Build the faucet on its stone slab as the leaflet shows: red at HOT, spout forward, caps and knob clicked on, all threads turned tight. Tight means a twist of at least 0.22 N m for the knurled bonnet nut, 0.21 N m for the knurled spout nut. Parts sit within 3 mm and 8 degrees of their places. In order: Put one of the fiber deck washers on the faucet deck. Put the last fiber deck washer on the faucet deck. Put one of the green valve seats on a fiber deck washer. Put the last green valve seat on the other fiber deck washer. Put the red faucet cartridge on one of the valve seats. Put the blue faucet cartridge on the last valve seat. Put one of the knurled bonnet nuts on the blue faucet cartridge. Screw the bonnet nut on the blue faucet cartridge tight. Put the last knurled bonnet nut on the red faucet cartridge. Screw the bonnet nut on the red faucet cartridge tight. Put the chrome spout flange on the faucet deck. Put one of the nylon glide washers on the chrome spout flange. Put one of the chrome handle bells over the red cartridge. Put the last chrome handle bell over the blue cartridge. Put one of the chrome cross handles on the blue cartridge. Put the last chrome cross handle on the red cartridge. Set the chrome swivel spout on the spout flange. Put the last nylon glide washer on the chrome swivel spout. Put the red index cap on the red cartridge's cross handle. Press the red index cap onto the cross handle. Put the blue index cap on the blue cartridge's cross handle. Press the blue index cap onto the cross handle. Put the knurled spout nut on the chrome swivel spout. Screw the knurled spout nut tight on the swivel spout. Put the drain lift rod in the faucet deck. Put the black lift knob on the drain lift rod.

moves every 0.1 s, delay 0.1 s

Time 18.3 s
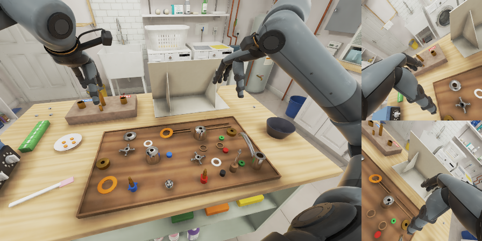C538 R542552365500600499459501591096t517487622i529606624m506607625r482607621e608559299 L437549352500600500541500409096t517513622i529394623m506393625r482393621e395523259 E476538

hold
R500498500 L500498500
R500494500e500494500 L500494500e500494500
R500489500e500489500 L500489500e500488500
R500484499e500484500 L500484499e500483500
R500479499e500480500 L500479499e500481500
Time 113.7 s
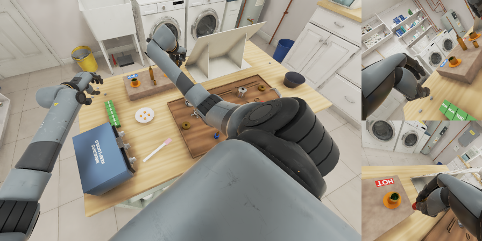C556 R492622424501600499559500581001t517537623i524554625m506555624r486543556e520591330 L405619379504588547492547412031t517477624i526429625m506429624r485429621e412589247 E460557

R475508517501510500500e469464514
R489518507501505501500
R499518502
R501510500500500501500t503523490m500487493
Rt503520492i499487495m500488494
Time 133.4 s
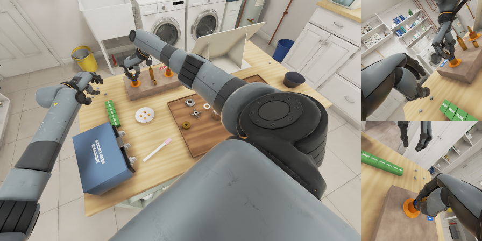C556 R438634410491599503400491497001t517537623i524556624m506554624r486543556e513570340 L405619379504588547492547412031t517477624i526429625m506429624r485429621e412589247 E460557

R500501500t502518493i499486494m500496498
R500501500500501500500t502515494i499488495m500497498
Rt502518493i499487494m500496498
Rt503520492i499485494m500495498
Rt502518493i499487494m500496498
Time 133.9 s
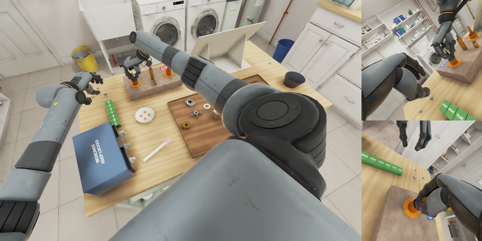C556 R438634410490599503401490498001t517537623i524556624m506554624r486543556e515571340 L405619379504588547492547412031t517477624i526429625m506429624r485429621e412589247 E460557

Rt502516494i499487495m500497499
Rt502513495i499490496
Rt501505499i500497499m500499500
Rt500499500i500501500m500501500
Rt500499500i500501500
Rt500498500i500501500m500502500
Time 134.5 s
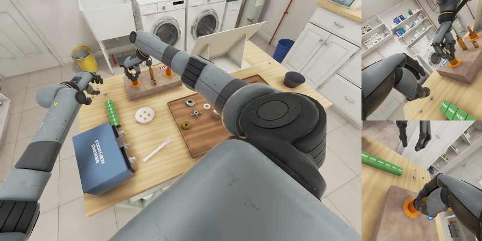C556 R438634410490599503401490498004t517536623i524558625m506554624r486543556e515571340 L405619379504588547492547412031t517477624i526429625m506429624r485429621e412589247 E460557

Rt500498500i500502500m500503500
Rt500494500i500505500m500508500r500499502
Rt500491500i501508499m500512500r500499505
Rt500490501i501506500r500497506
Rt500496500r500498506
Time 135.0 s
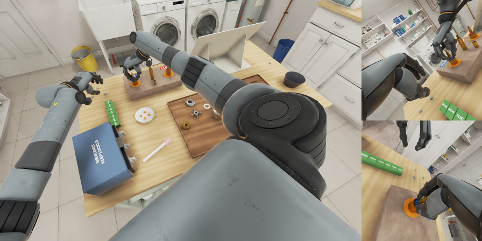C556 R438634410490599503400490498019t517529623i525565624m506564624r487541559e515571340 L405619379504588547492547412031t517477624i526429625m506429624r485429621e412589247 E460557

Rm500500501r500499505
Rt500502500r500501504
R499497500
R500484500r500500502
R501469499e518495508
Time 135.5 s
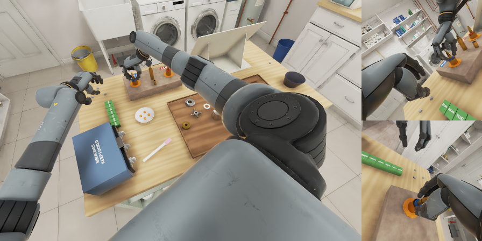C556 R438633410490599503401490498023t517527623i525567625m506566625r487541566e515571340 L405619379504588547492547412031t517477624i526429625m506429624r485429621e412589247 E460557

R503459497e525492509
R507458493499502500500t500497500i500502500m500503500
R518477484498508499500t500491500i501508500m500509500
R527498475498512499500t500488500i501512500m500512500
R533511469498514499500
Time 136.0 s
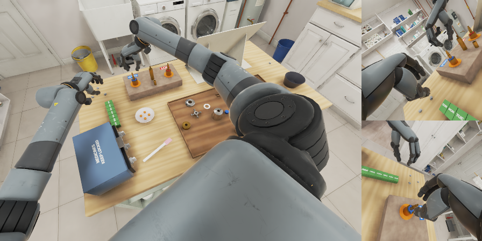C556 R445617404492600503401491509037t517520624i526574625m506574625r487540567e539573343 L405619379505588547492547412031t517477624i526429625m506429624r485429621e412589247 E460557

R536515466498515499500
R537517464498516499500i500501500
R536517464498516499500
R536517464497516499500
R536516464497516499500
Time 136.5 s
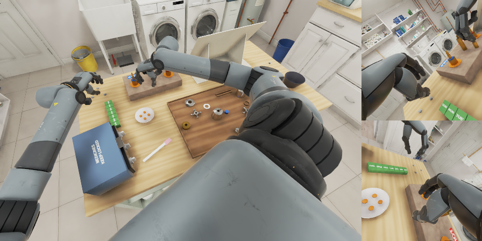C556 R462625387494600503407493535047t517515623i526578625m506578625r487540567e564577336 L405619379504588547492547412031t517477624i526429625m506429624r485429621e412589247 E460557

R537517464498516499500
R537516465498517499500
R536516466498517499500
R536517466499516498500
R537518466499516498500
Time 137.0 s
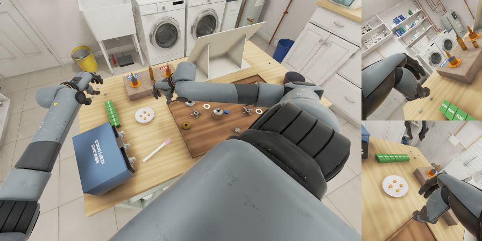C556 R484634366496600501424496565047t517515623i526578625m506578625r487540567e589579317 L405619379504588547492547412031t517477624i526429625m506429624r485429621e412589247 E460557

R537518466498517498500
R537517466499517498500
R537517466499517498500
R533516470499515498500
R527513477499512498500
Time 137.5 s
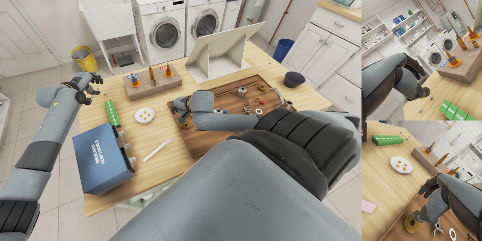C556 R504642347499600500447499585047t517515623i526578625m506578625r487540567e601582294 L405619379504588547492547412031t517477624i526429625m506429624r485429621e412589247 E460557

R517509485499508498500
hold
R501502500
hold
hold
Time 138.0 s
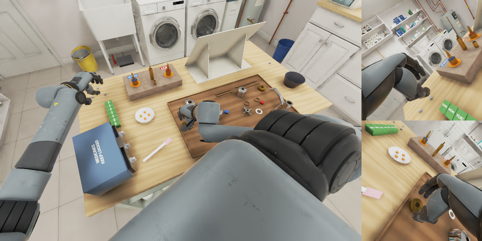C556 R508645343500600500453500588047t517515623i526578625m506578625r487540567e603583288 L405619379504588547492547412031t517477624i526429625m506429624r485429621e412589247 E460557

hold
R501512500e499503499
R501522500e497507497
R501516501e498505497
R500506500e500501499
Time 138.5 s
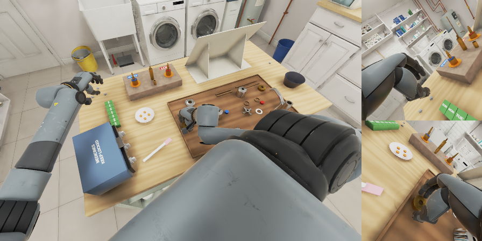C556 R509651343500600499453501588047t517515623i526578625m506578625r487540567e602584288 L405619379504588547492547412031t517477624i526429625m506429624r485429621e412589247 E460557

hold
hold
Rt500503500i500497500m500497500
Rt500505500i500495500m500495500
Rt500505500m500495500
